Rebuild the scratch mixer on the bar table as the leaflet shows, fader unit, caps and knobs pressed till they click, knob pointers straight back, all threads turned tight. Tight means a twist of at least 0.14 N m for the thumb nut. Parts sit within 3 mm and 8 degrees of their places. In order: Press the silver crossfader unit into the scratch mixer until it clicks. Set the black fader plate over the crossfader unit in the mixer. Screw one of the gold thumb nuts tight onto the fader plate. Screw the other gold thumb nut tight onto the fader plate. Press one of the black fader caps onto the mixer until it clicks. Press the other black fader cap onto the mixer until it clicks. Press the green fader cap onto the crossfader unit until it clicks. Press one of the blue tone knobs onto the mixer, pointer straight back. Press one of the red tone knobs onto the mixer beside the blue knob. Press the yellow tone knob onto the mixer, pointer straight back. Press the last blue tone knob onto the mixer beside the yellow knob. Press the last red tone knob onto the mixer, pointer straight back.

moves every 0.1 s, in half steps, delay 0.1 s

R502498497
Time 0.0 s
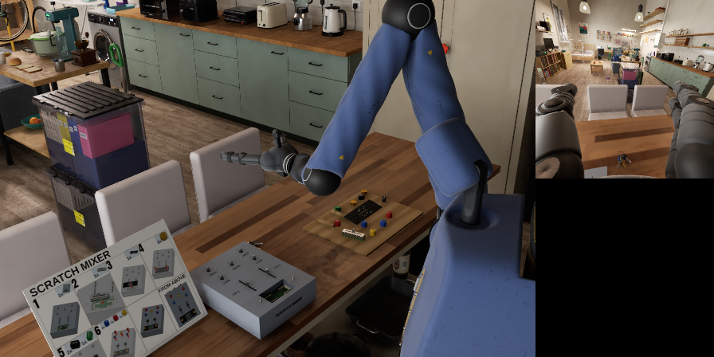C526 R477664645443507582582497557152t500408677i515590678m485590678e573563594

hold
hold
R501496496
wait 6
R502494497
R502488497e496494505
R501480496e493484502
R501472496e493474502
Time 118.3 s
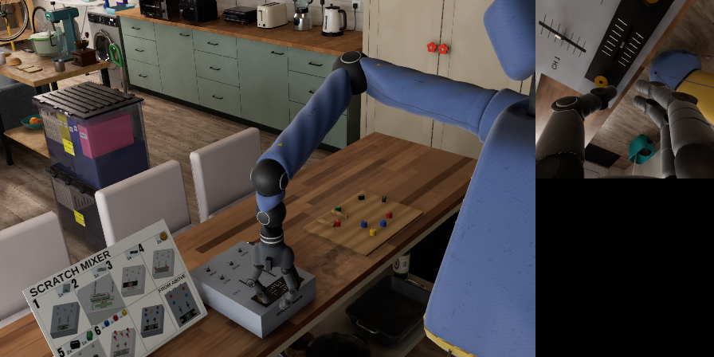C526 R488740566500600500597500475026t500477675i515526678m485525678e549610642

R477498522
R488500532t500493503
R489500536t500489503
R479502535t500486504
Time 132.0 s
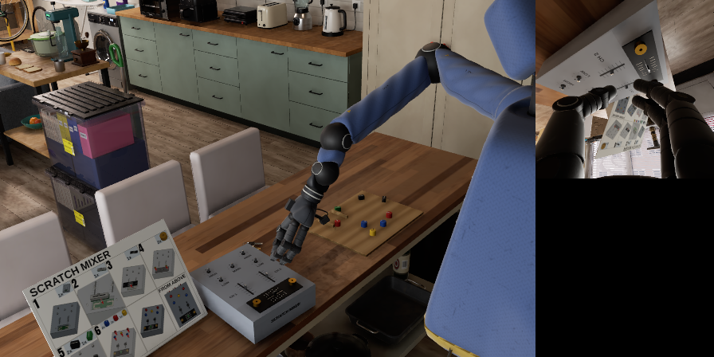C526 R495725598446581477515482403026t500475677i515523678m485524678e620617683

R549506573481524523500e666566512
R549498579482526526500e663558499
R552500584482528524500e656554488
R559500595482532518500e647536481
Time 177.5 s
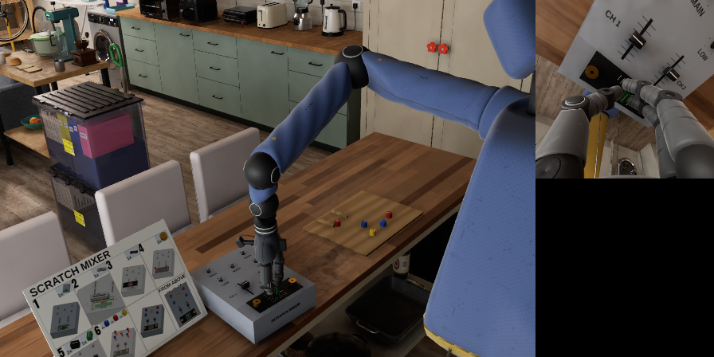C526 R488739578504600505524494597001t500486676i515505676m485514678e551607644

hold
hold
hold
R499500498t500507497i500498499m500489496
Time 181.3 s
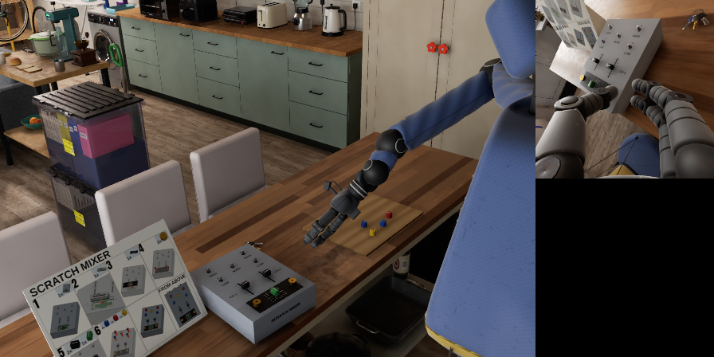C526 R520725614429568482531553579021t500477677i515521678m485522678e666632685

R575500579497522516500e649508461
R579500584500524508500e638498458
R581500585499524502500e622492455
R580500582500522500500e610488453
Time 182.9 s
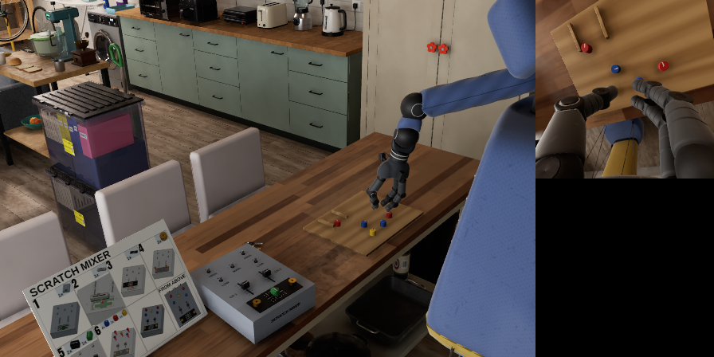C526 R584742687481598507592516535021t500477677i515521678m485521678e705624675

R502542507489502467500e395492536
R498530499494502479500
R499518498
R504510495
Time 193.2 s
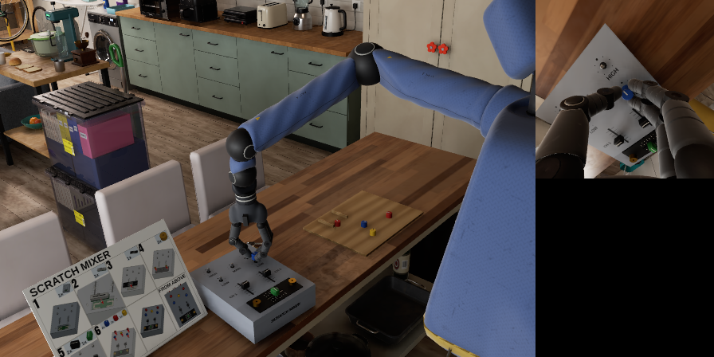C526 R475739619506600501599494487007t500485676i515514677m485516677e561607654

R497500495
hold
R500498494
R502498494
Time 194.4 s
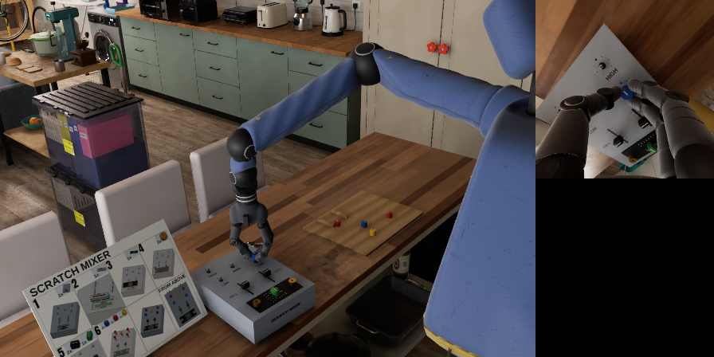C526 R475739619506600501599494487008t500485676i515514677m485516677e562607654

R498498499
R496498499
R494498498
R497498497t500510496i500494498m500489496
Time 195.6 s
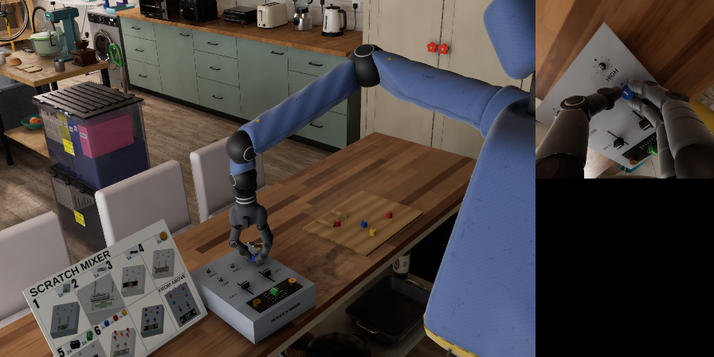C526 R475740619506600501599494487008t500485676i515515677m485516677e561608654

R501502498t500513495i500491497m500486495
R501506498t500522489i500483493m500479491
R499508498t500530484i500477490m500473487
R499508498t500530483
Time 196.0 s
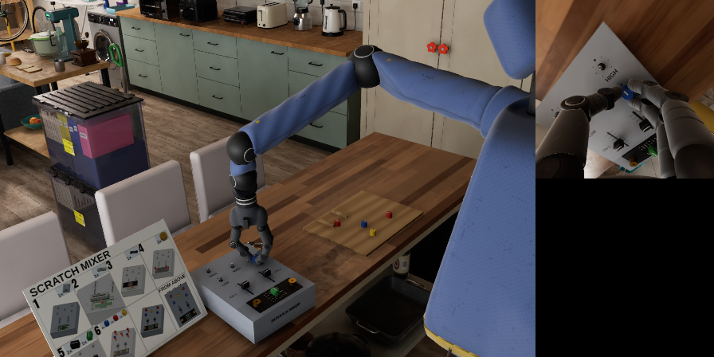C526 R475741619506600501599494487006t500486676i515514677m485516677e561609654

R499510498m500472486
R501512498t500528484
R501512498i500477490
hold
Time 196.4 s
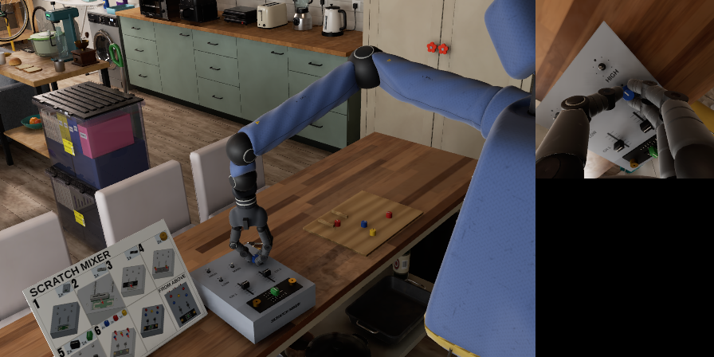C526 R475742619506600501599494487005t500487675i515513677m485516677e561609653

hold
hold
R501506498t500521490i500483493m500478491
R501504498t500507497i500494498m500492497
R501502498t500499500i500501500m500501500
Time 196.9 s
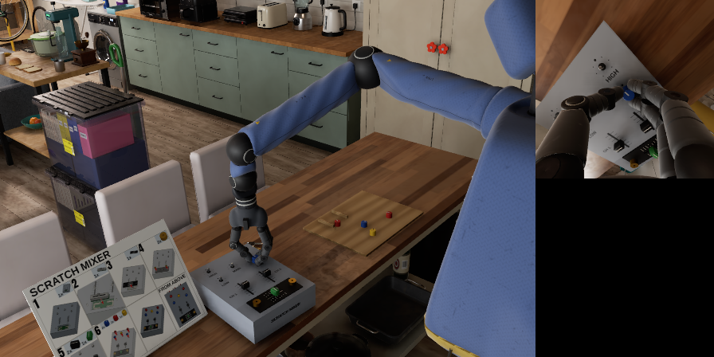C526 R475742619506600500599494487005t500488675i515514677m485517677e561610654

R501500498t500498500i500502500m500501500
R501498496t500497500i500503500m500502500
R501496496t500496500i500503500m500503500
R501480496i500503500
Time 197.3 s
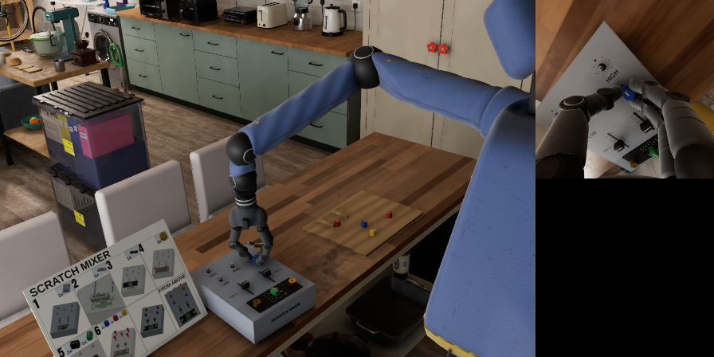C526 R475742619506600500599494487010t500485675i515516677m485519678e561609654

R501460496i500503500m500502500
R503446497498500508500
R505444497495500517500t500498500e554470535
R511452505491502529500t500497501i500501500m500499500e583474552
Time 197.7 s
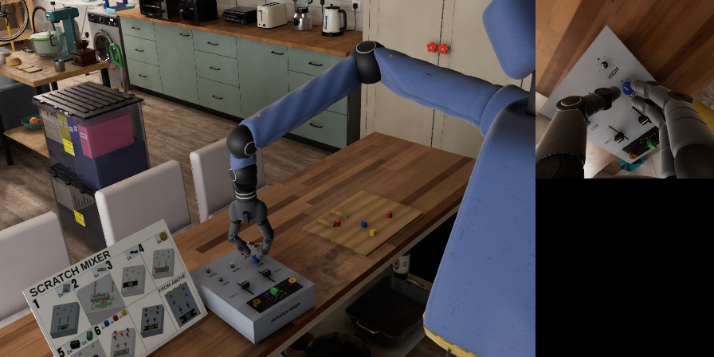C526 R475735619504600500599496487016t500482675i515519678m485522678e564605656

R517460511489502536500t500496501i500501500e615494570
R525472520486504540500t500497501i500501500e637524578
R531484528486506540500e647540575
R536492534487508538500
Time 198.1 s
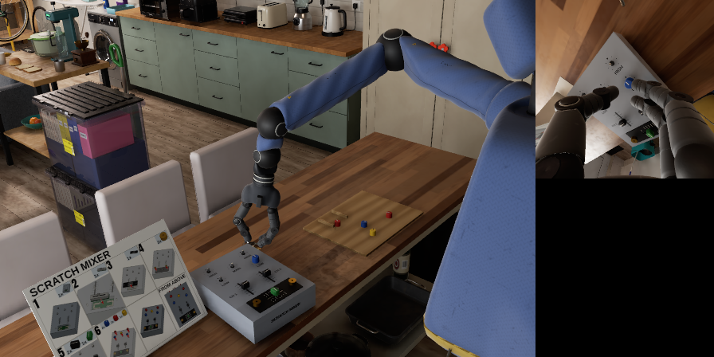C526 R477727621479598493597519484020t500478676i515520678m485521678e587602669

R541496537489508536500i500501500m500501500
R546500541489510536500
R548500541490510539500
R550500544490510541500
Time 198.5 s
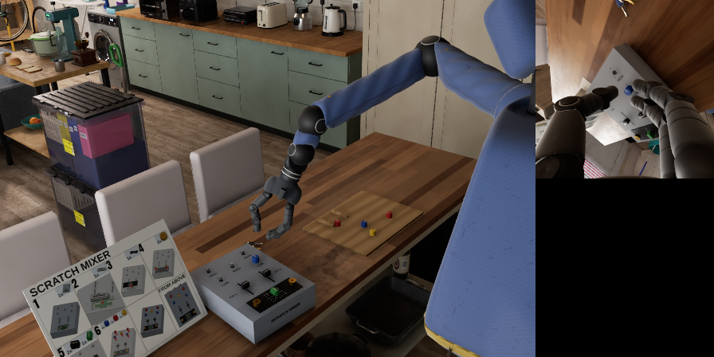C526 R487726631451586487585545474021t500478676i515521678m485522678e627616684

R551502546490510541500e665572514
R555502552492512541500e664566503
R558502557494512542500t500499500
R562502558495512532500
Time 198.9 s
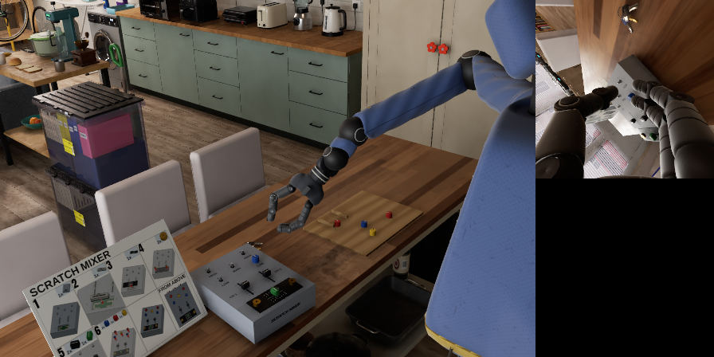C526 R497726642427568488567565464021t500478676i515522678m485522678e660630686

R561500560498514520500
R560502558498514512500e591516481
R560502558500514506500e580502482
R558498559500514500500e570496483
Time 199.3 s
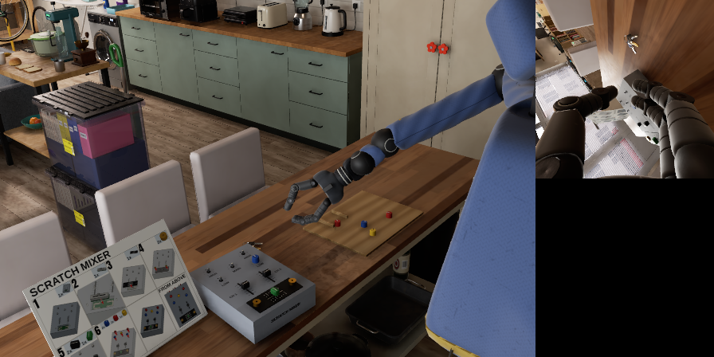C526 R510726656418557494554572457022t500477676i515522678m485522678e681633682

R558500557499514496500e559492484
R558496559500514485500
R558496559500514473500
R554498558497514462500
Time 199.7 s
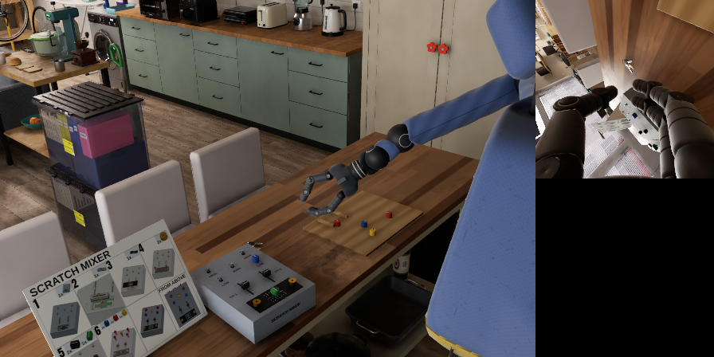C526 R522726668421561502553570452022t500477676i515522678m485522678e689631680

R552504557497514455500
R549516559496514451500
R551528559494514450500e430456519
R548540556492514450500
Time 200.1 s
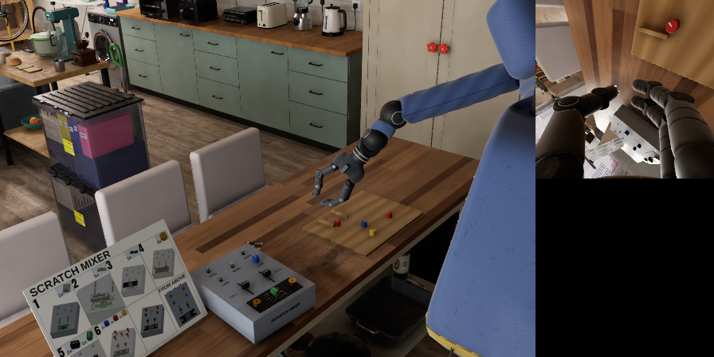C526 R535730683446584507567548444022t500477676i515522678m485522678e683621682

R545548551492512450500
R534554539490510449500
R521552527490508449500
R508548515492504456500
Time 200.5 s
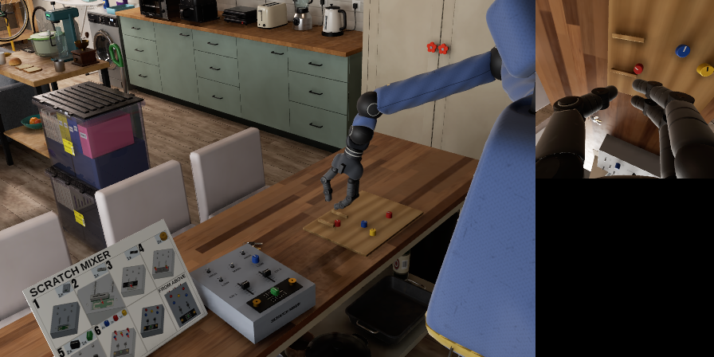C526 R545742694479598503574518436022t500477676i515522678m485522678e660618686

R501542504496502465500
R499532498498500479500e420506501
R499520496e456506500
R501508496501500496500
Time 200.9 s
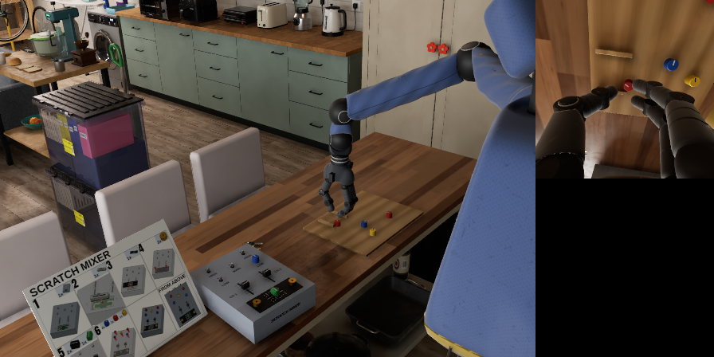C526 R547751696499600500576500435022t500477676i515522678m485522678e645618686

hold
hold
R497502495
R497508495
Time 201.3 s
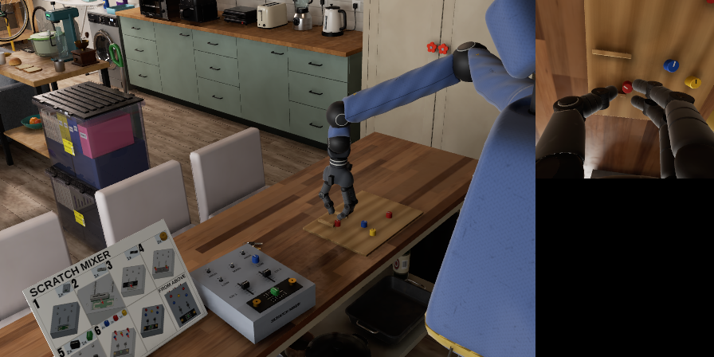C526 R546752696500600500576500435022t500477676i515522678m485522678e643618686

R500512494
R502512494
R502514494
R499514496
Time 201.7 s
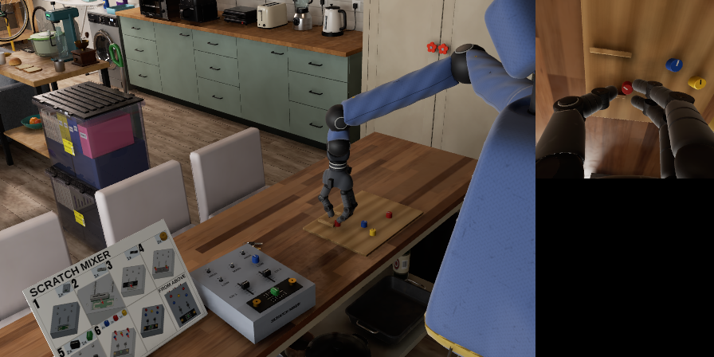C526 R546755695500600500576500435022t500477676i515522678m485522678e643620686

R499514498
R499512498
R501508496
R501504496
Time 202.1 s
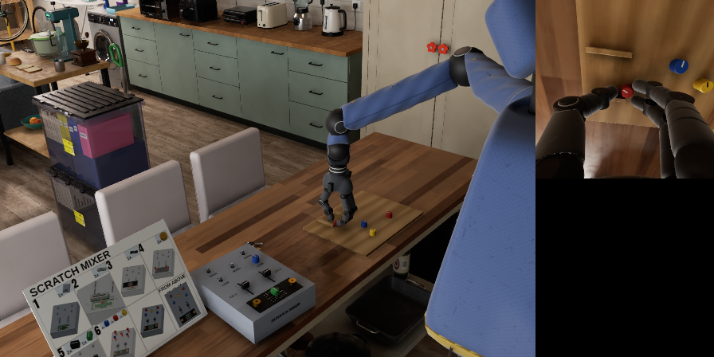C526 R546758695500600500576500435022t500477676i515522678m485522678e642622686

hold
hold
hold
Rt500504500i500496500m500496500
hold
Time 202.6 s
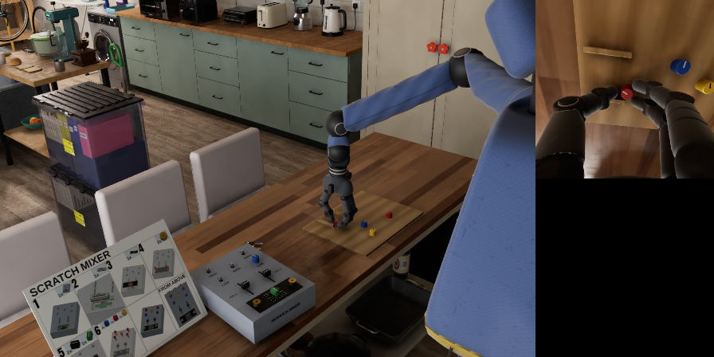C526 R546759695500600500576500435022t500477676i515522678m485522678e642623686

Rt500504500
Rt500504500i500496500m500496500
Rt500504500i500496500m500496500
Rt500504500i500496500m500496500
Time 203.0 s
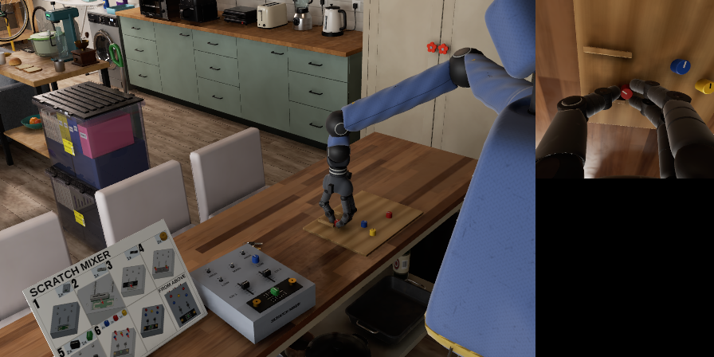C526 R546759695500600500576500435012t500482676i515516678m485517678e642623686

Rt500499500i500501500m500501500
Rt500504498i500498499m500497499
Rt500508497i500494498m500494498
Rt500512496i500491497m500491497
Rt500510496
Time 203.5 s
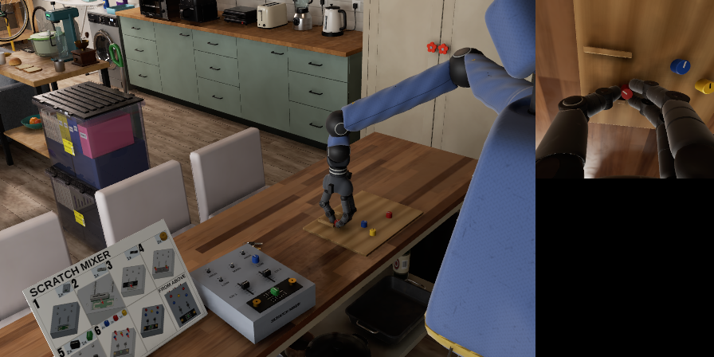C526 R546759695500600500576500435009t500484676i515515678m485516678e642623686

Rt500510496i500492497m500491497
hold
hold
hold
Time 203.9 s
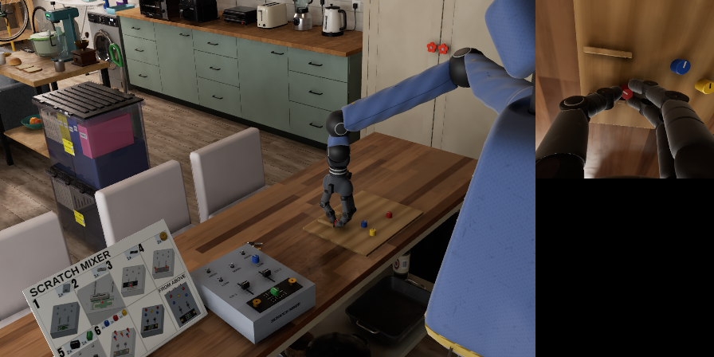C526 R546759695500600500576500435008t500485676i515515677m485516678e642622686

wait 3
R501484498
R501464498
R501446496501500504500
R502434494503500511500e544474499
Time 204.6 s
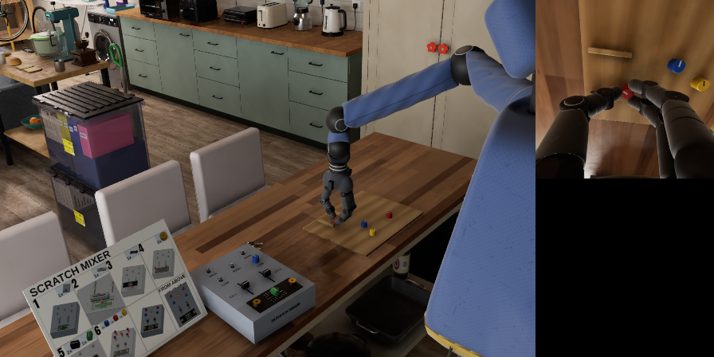C526 R546754695499600500576501435008t500485676i515515677m485516678e643621686

R502426494504500520500e573476499
R498422491507500533500e611488493
R491422483508498542500
R479432471510494545500
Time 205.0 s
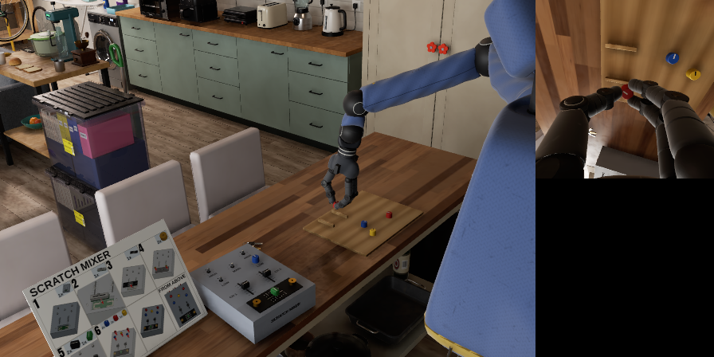C526 R545739694480598505574518435008t500485676i515515677m485516678e660615686

R461436463509492547500
R449452454507490548500
R442470449506490550500
R441486447506488550500
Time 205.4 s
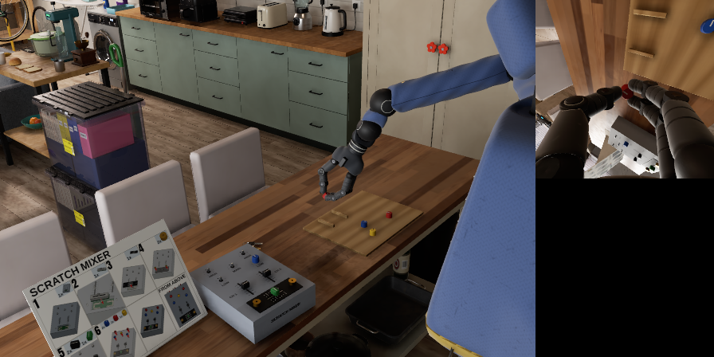C526 R536727686449585508567546441008t500485676i515515677m485516678e681619682

R441498447504488549500e541548487
R440500449500488548500
R439500446501488540500
R439500446500488527500
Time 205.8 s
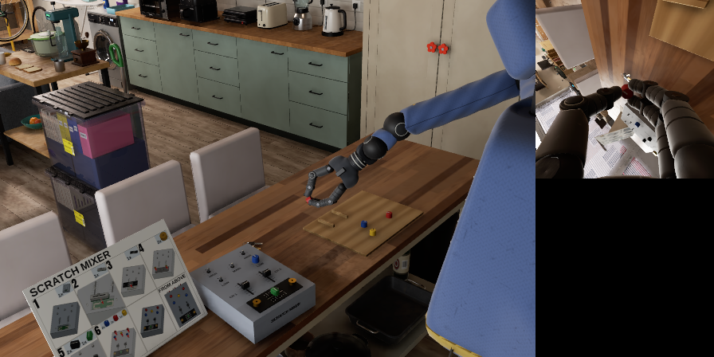C526 R522726675423564504553566447008t500485676i515515677m485516678e689629681

R437500446498488514500
R434500447498488508500e442512514
R432500447499488504500
R435500445498488499500
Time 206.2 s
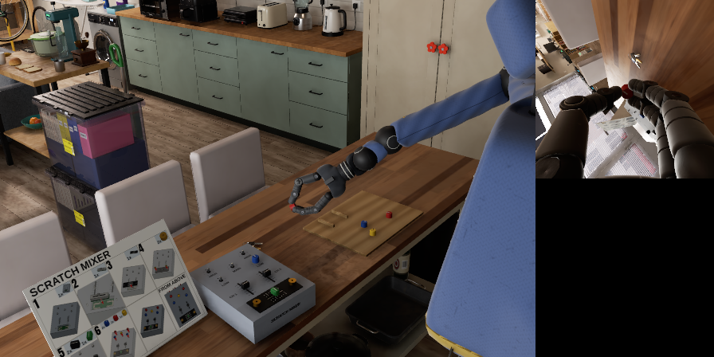C526 R506726662418557495551571451008t500485676i515515677m485516678e676634683

R435498445499488489500
R434494447501488477500e391466516
R432494446504490466500e371456514
R436494450506490460500e360456506
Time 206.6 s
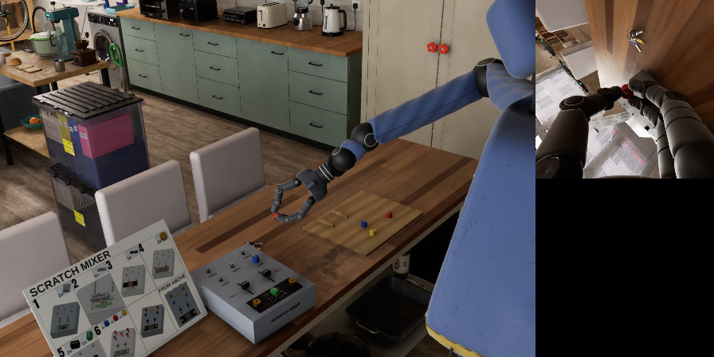C526 R494726652425565489563564456008t500485676i515515677m485516678e660631686

R440494451506490458500
R442492456508492459500
R444492456508492459500
R448498457509494461500
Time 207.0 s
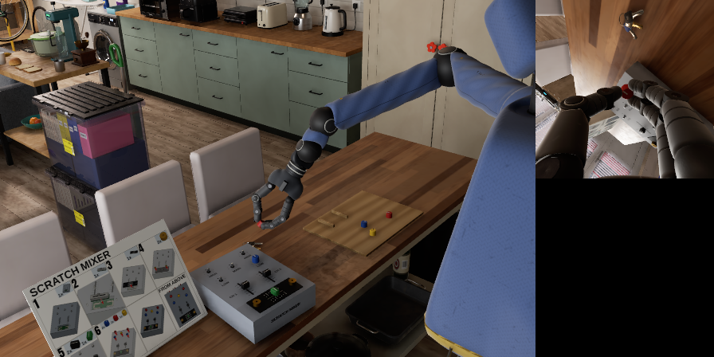C526 R481726643448585488582545464008t500485676i515515677m485516678e628621685

R450504458509494463500
R451510460509492463500e342458443
R456516464511494462500
R461518470513496464500
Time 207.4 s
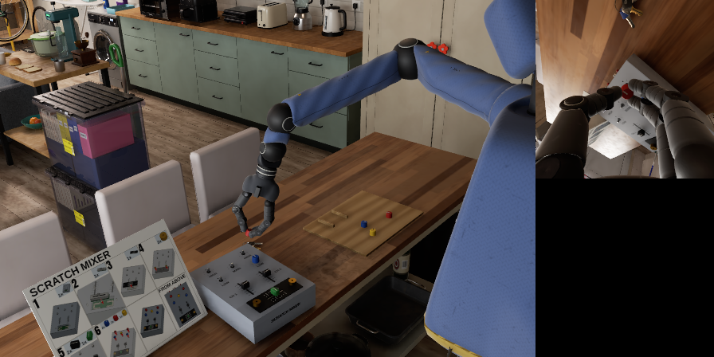C526 R471728635473596491593524471008t500485676i515515677m485516678e596611675

R470524474512496466500m500490496
R478526481512498468500
R489524488509498476500
R496516493504500487500
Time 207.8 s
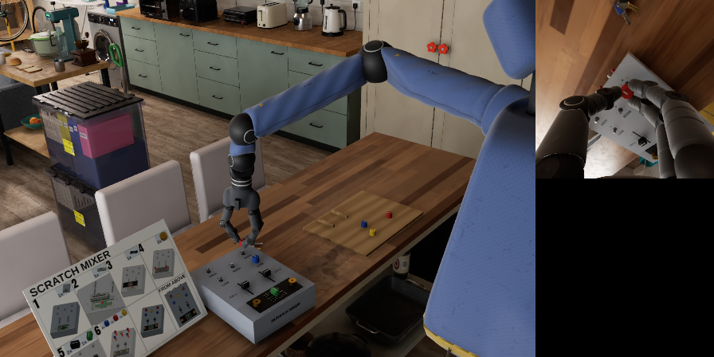C526 R465734630496600499597503474008t500485676i515515677m485516678e568607659

R501510498
R502504499502500499500
hold
hold
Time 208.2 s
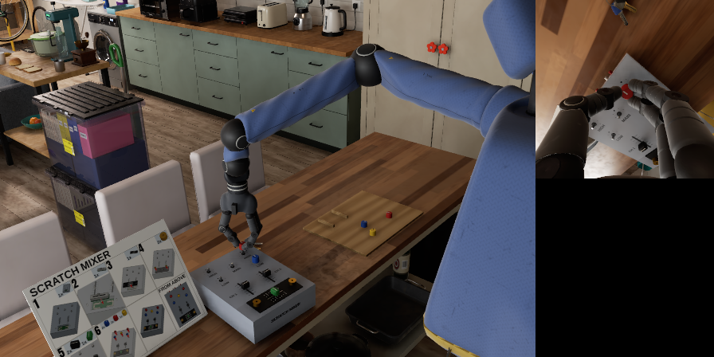C526 R466736630500600500597500474008t500485676i515515677m485516678e563608655

hold
R499498496501500498500
R497502495499498496500
R497504495500498494500
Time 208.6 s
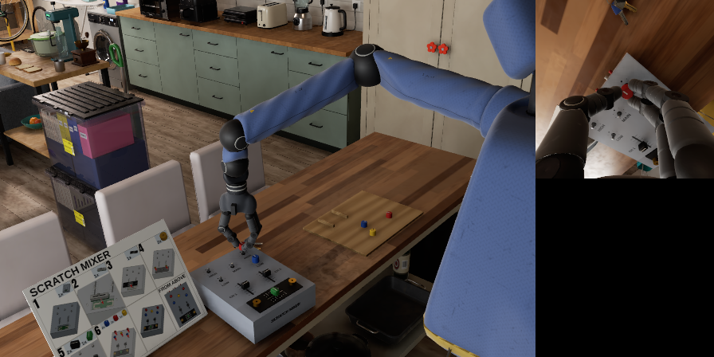C526 R465737630501600500597499475008t500485676i515515677m485516678e562608654

R499506496
R499506496
R501506496
R501506496
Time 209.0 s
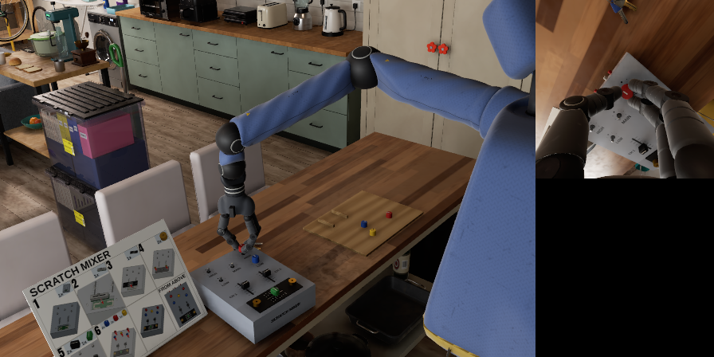C526 R465738630504600500597496475008t500485676i515515677m485515678e560609652

R501508496
R501496496
hold
hold
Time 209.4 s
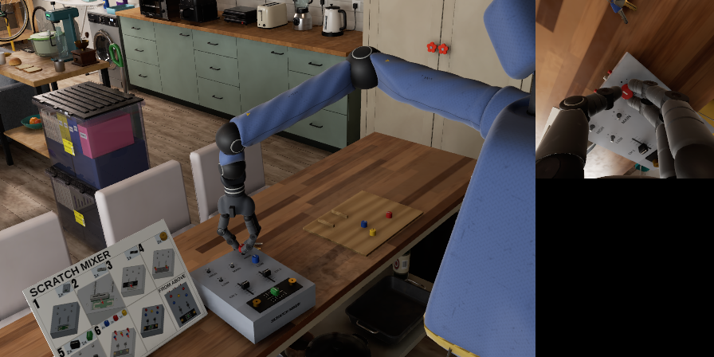C526 R465738630504600500597497475008t500485676i515514677m485515677e559609652

hold
hold
hold
R501498498
R498500499
